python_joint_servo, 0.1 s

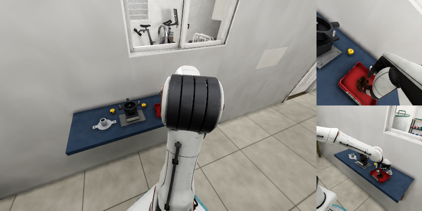R joints 48 6 112 25 37 -66, 500 -372 57, 1 -5 -100, 96 -29 2, 13, tips 22 42 177, 22 92 178, 9 59 101, -14 56 90, -31 57 79. Torso joints 336. Base. Camera 7 101 613, 60 -48 -64, -63 -78 0
arm.servo_j([0.844, 0.104, 1.956, 0.428, 0.640, -1.150])
arm.gripper.move(0.013)
arm.move_thumb(0.022, 0.042, 0.177)
arm.move_index(0.022, 0.092, 0.178)
arm.move_middle(0.009, 0.059, 0.101)
arm.move_ring(-0.014, 0.056, 0.090)
arm.move_little(-0.031, 0.057, 0.079)
torso.move(0.336)
base.move(0.000, 0.000, 0.000)

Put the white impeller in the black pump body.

arm.servo_j([0.844, 0.084, 1.929, 0.374, 0.688, -1.114])
arm.move_middle(0.009, 0.060, 0.103)
arm.move_ring(-0.014, 0.056, 0.093)
arm.move_little(-0.031, 0.056, 0.081)
